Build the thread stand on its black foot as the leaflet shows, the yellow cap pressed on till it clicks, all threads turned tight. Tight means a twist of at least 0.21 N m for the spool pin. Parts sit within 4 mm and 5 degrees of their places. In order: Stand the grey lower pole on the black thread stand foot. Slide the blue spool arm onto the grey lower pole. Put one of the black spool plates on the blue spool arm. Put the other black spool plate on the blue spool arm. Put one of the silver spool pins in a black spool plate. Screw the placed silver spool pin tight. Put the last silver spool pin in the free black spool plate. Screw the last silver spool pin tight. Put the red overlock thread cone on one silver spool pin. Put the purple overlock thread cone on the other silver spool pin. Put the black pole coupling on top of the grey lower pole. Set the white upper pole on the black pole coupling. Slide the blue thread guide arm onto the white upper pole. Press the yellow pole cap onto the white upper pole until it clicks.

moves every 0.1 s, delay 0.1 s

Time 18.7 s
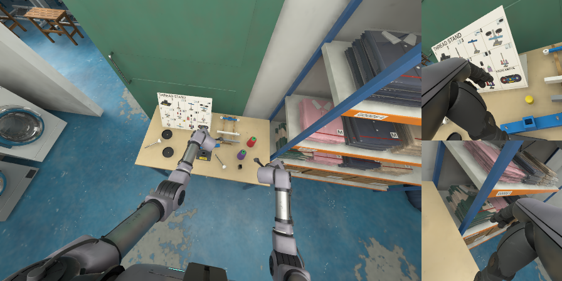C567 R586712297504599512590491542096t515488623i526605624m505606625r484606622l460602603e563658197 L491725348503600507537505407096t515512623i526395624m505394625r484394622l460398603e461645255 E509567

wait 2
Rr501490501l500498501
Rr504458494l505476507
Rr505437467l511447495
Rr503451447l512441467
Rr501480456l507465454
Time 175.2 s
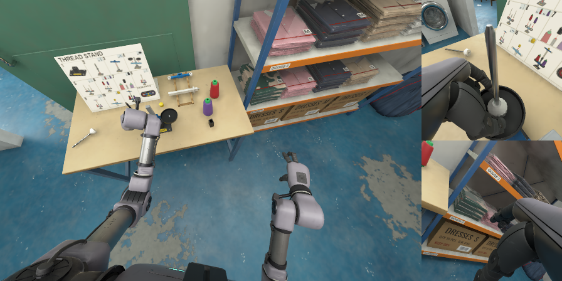C567 R580661284513590541519457589096t515488623i526605624m505606625r489540566l473538559e547655171 L406662346506588547599490506024t515480624i523426626m505456574r489460566l473463560e428651248 E509567

L504502501498466500500t500496500i499504500
L503501501498475501500i499505500
L502500501498486501500t500496500i499505500
Lt500497500i499504500
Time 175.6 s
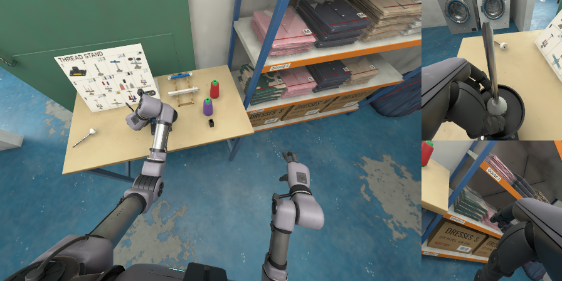C567 R580661284513590541519457589096t515488623i526605624m505606625r489540566l473538559e547655171 L407663347484589544586491550019t515477624i522430626m505456574r489460566l473463560e440645261 E509567

L500501499500507500500t500497500i500500499
L498501499500517500500t501499500i500503499
L496501499500529500500t501487497i499515496m500500498r500499499l500499498
L495500499501540500500t502478493i498524492m500500497r500500497l500500497
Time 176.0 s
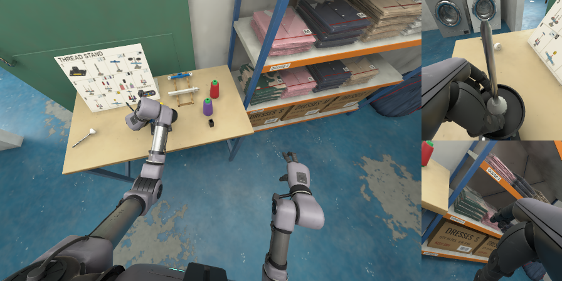C567 R580661284513590541519457589096t515488623i526605624m505606625r489540566l473538559e547655171 L407663347492589545593491535016t515475624i522432625m505456574r489460565l473463559e439646259 E509567

L495500499501546500500t502476492i498525491m500500497r500500497
L495500500501548500500t503475491i498524490m500500497r500500497l500500498
L495499502501548500500t503476492m500500497r500500497l500500498
L495499503501548500500t504479493i498523491m500500497r500500497l500500498
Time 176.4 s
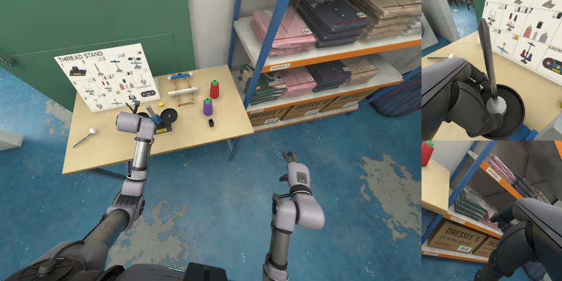C567 R580661284513590541519458589096t515488623i526605624m505606625r489540566l473538559e547655171 L406663347522588541594491467012t514473623i522434625m505456570r489460562l473462556e422651245 E509567

L496500503501547500500t504482495i498520493m500500497r500499497l500500498
L496500503502548499500t504485496i499517494m500500497r500499497l500499498
L497499504501547499500t503487497i499515495m500500497l500499498
L497499505501547499500t502489497i499514496m500500497r500499498l500499498
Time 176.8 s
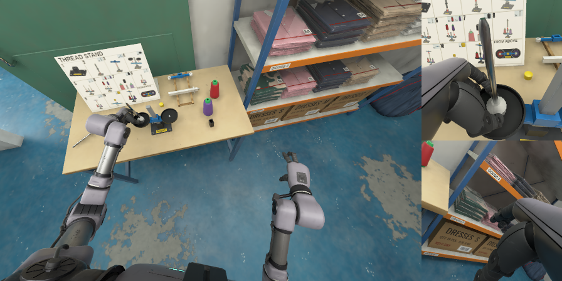C567 R580661284512590541519457589096t515488623i526605624m505606625r489540566l473538559e547655171 L405663347544588517550492414013t515473624i522434625m505456566r488459558l473462553e394642237 E509567

L498499506501547499500i499513496m500499498
L499499506501546500500m500499498r500499499l500499499
L500499506501546500500t502486497i499514496r500499499l500499499
L501499506501546500500t502484496i499515495l500499499
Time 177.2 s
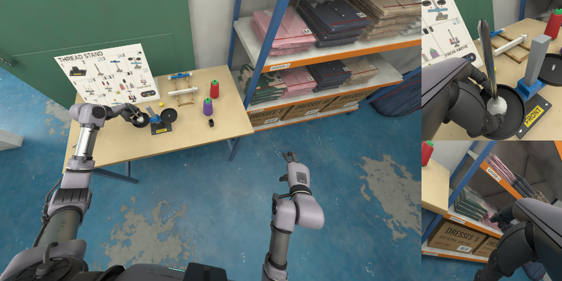C567 R580661284513590541519457589096t515488623i526605624m505606625r489540566l473538559e547655171 L405663348544588486481493402014t515474624i522434625m505455563r488458556l472461552e385631248 E509567

L502498505501541499500t501484496
L502498503500532500500t501486497i499514496
L501498501500519500500t500494499i499506499
L500499500500508500500t500501500i500501500
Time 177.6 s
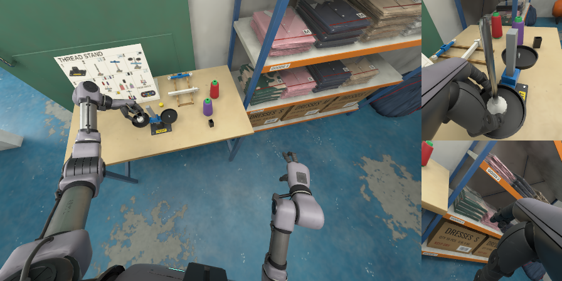C566 R580661284513590541519457588096t515488623i526605624m505606625r489540566l473538559e547655171 L405663349532589466434495425014t515474624i522434625m505455562r488457555l472460551e397621271 E509567

L500499499i500500499
Lt500501500i500500499
Lt500501500
Lt500502500i500499500
Lt500505500i500495500m500500502r500501502l500501502
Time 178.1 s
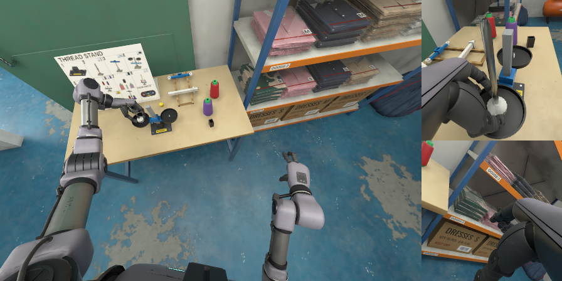C567 R580661284513590541519457589096t515488623i526605624m505606625r489540566l473538559e547655171 L405663349531589465431495428017t515476624i522432625m505455562r488457555l472460551e399619274 E509567

Lm500501506r500501505l500501504
Lm500502507r500503506l501502505
L499500500500496500500m500501507r500502506l500501505
L498500500499488500500m500500505r500501505l500501504
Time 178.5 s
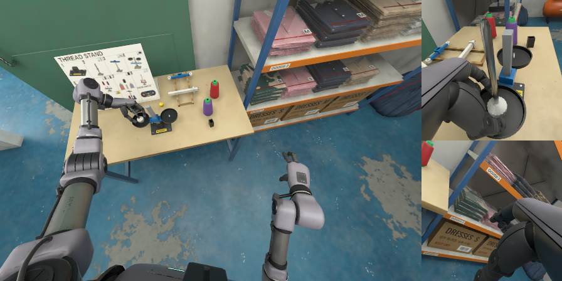C567 R580661284513590541519457589096t515488623i526605624m505606625r489540566l473538559e547655171 L405663349531589465432495427023t515480624i523427625m505457569r489460561l473462556e399619274 E509567

L497500498499477500500m500499504l500500503
L497499496499467500500r500500502
L498499494499460500500
L499500494499454499500
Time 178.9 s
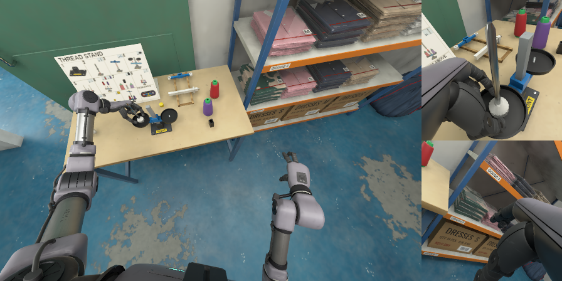C567 R580661284513590541519458589096t515488623i526605624m505606625r489540566l473538559e547655171 L404662349541588478466493406024t515480624i523427625m505456574r489460565l473462559e391626261 E509567

L501500494500451499500
L503500494500451499500
L504500495500451499500
L504500496500448500500
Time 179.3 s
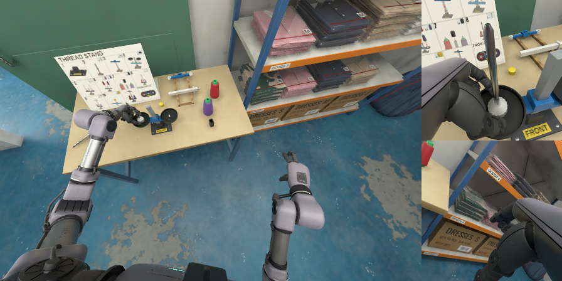C567 R580661284513590541519458589096t515488623i526605624m505606625r489540566l473538559e547655171 L405662347546588510537491407024t515480624i523427625m505456574r489460566l473462559e385635240 E509567

L504500496500447500500
L505500497499446500500
L506501498498446500500
L507501499498447501500
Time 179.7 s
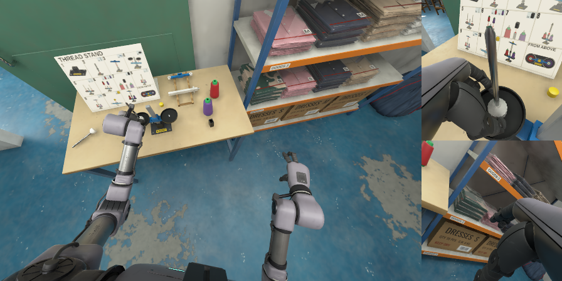C567 R580661284513590541519458589096t515488623i526605624m505606625r489540566l473538559e547655171 L405662347526588540592490462024t515480624i523427625m505456574r489460566l473462559e410649240 E509567

L507501500498449501500
L507501501498455501500
L505501501498463501500t500497500i500502500
L504501501498473501500t500495500i500503500
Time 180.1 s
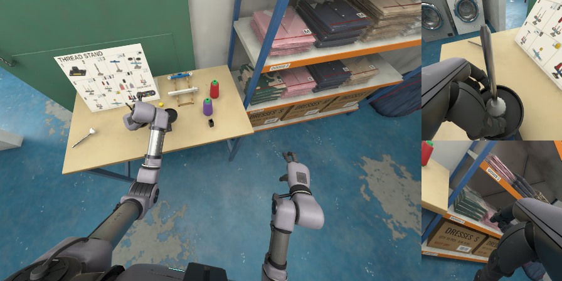C567 R580661284513590541519457589096t515488623i526605624m505606625r489540566l473538559e547655171 L407662347494588546594490531024t515480624i523427625m505456574r489460566l473462559e436648255 E509567

L503501500498482500500i500503500
L501501500t500496500i500503500
L500501500500504500500t500497500i500503500
L498500499500514500500i500503500
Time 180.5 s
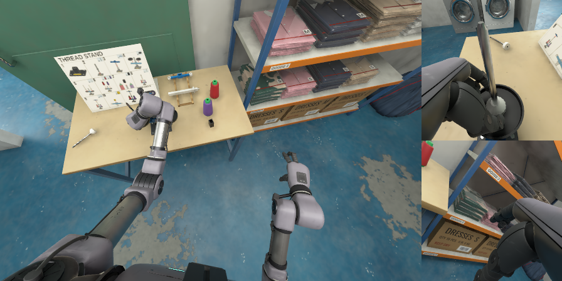C566 R580661284513590541519457589096t515488623i526605624m505606625r489540566l473538559e547655171 L407663347485589543586491550017t515475624i523430625m505456574r489460566l473462559e441644262 E509567

L497501498500525500500t500491498i499509498m500500499
L495501499501537500500t501478493i498521493m500500497r500500497l500500497
L494500499501545500500t503469488i498528488
L494499499501547501500t503472490i498525490m500500497r500500497
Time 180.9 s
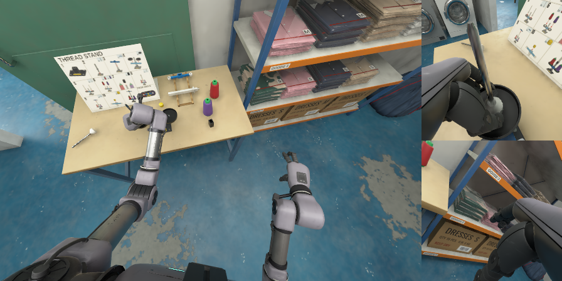C567 R580661284513590541519457589096t515488623i526605624m505606625r489540566l473538559e547655171 L406663347505589546599490508012t514472623i522434625m505456572r489460564l473462557e434649253 E509567

L494499501502547501500t504472490i498524490m500500497r500500497l500500498
L493499502502547500500t504475491i498522491m500500497l500500498
L493499502501548500500t504478493i498518494m500500497r500500497l500500498
L493499503501548500500t504482495i499514496m500500497r500499497l500499498
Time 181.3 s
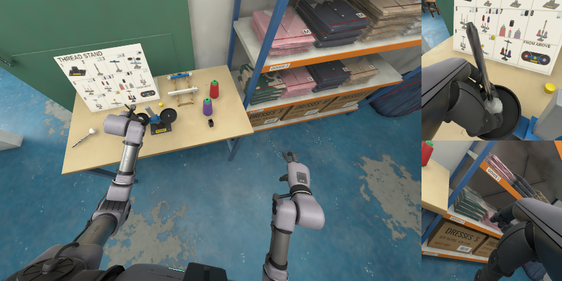C567 R580661284513590541519457589096t515488623i526605624m505606625r489540566l473538559e547655171 L406663347534588533581491441012t514472624i522436624m505456568r489460560l473462555e410650240 E509567

L493499504501548500500t503485496i499511497m500500497l500499498
L494499505501547500500t501488497i499508498m500500497r500499498l500499498
L495499505501546499500t500490498i500505499m500500497r500499498l500499498
L495499506501546499500t500491498i500504499m500499498
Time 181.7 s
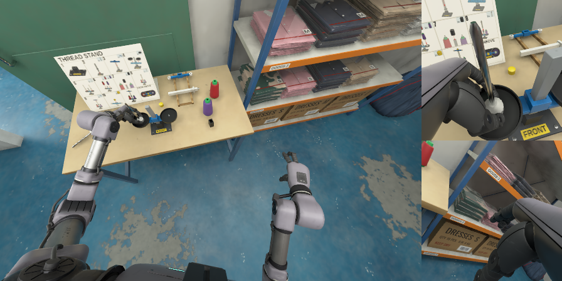C567 R580661284513590541519457589096t515488623i526605624m505606625r489540566l473538559e547655171 L406663348547588503521492403013t516474624i522435625m505456564r488459557l473461552e387636240 E509567

L496499506502547500500r500499499l500499499
L497499507502548500500t499492498r500498499
L498498506501542500500t498489497i500507498
L500497505501533500500t497487496i499510497
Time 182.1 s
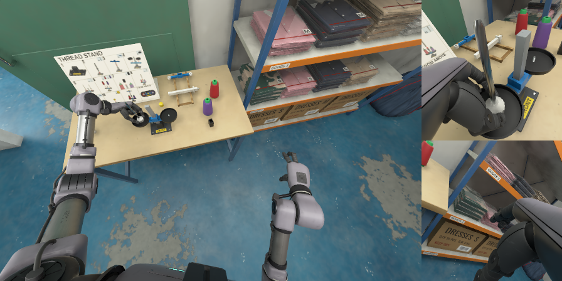C567 R580661284513590541519457589096t515488623i526605624m505606625r489540566l473538559e547655171 L405664349540588474454494411015t518474624i522433625m505455563r488457555l472460551e390627259 E509567

L500498503501523500500t498493499i499506499
L499498502500511501500t501500500i500501500r500501500
Lt501502500i500499500
hold
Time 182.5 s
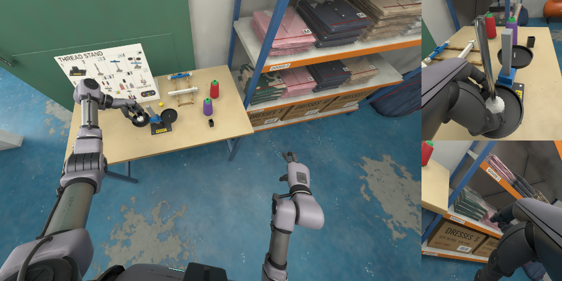C567 R580661284513590541519457589096t515488623i526605624m505606625r489540566l473538559e547655171 L405663349531588464431495428016t518474624i522432626m505455563r488457555l472460551e399619274 E509567

L499499501500500500500t500501500
Lt500501500i500500499
Lt500505500i500496500
Lt498506500i500495500m500501505r500501505l500502504
Lt498504500m500501506r500503506l500501504
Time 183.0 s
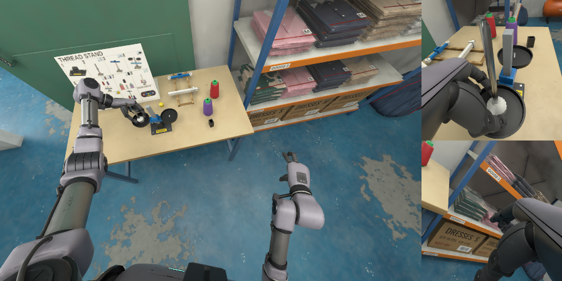C567 R580661284513590541519457589096t515488623i526605624m505606625r489540566l473538559e547655171 L405663349531588464431495428020t518477624i523430625m505455563r488458555l472460551e399619275 E509567

L499500500500498500500t498501500i500499500m500500506r500502507l500501505
L499499500500491500500m500500506r500501506l500501504
L498498499500482501500m500501505l500501504
L497498497499472501500
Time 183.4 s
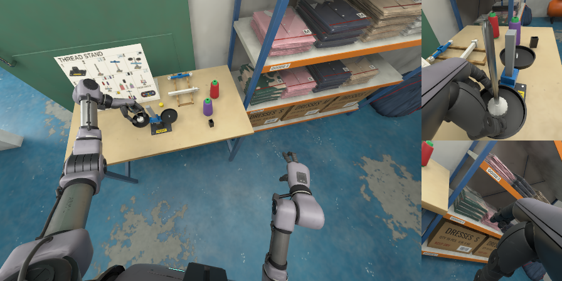C566 R580661284513590541519457589096t515488623i526605624m505606625r489540566l473538559e547655171 L405663349533588466436495424025t516481624i523426625m505456570r489460564l473462557e398621272 E509567

L498499496499463500500m500500502
L499500495500456499500r500500501
L500500494500451499500
L502500493500450499500
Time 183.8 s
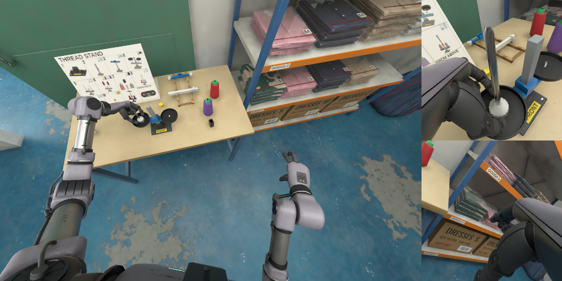C567 R580661284513590541519458589096t515488623i526605624m505606625r489540566l473538559e547655171 L404662349544589486484492402025t515481624i523426625m505457574r489460566l473462559e386630251 E509567

L503500494500450499500
L503500496500450500500
L503500496500448500500
L504500496500449500500
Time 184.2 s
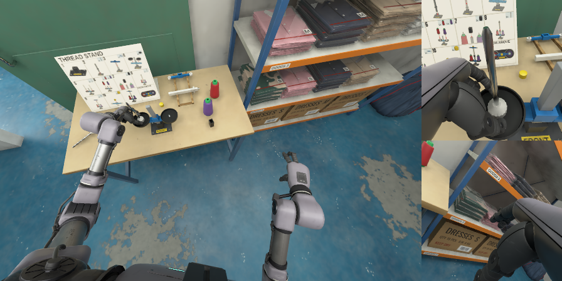C567 R580661284513590541519458589096t515488623i526605624m505606625r489540566l473538559e547655171 L405662347543588520556492418025t515481624i523426625m505456574r489460566l473462559e392641238 E509567

L505501497499449501500
L506501499498448501500
L507501500498450501500
L507501500498455501500
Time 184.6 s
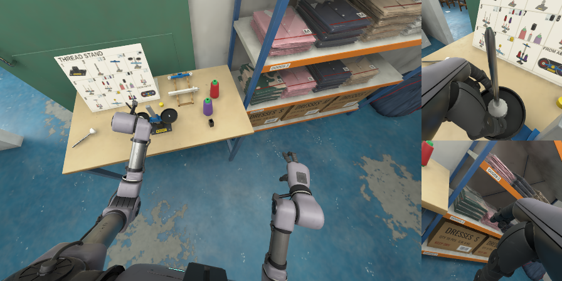C567 R580661284513590541519457589096t515488623i526605624m505606625r489540566l473538559e547655171 L405662347517588544598491480025t515481624i523426625m505456574r489460566l473462559e422651245 E509567

L506502501498463501500t500498500i500502500
L504502501498471501500t500494500i500505500
L503501501499481501500t499491500i499508500
L501500500499491500500t499489500i499510500
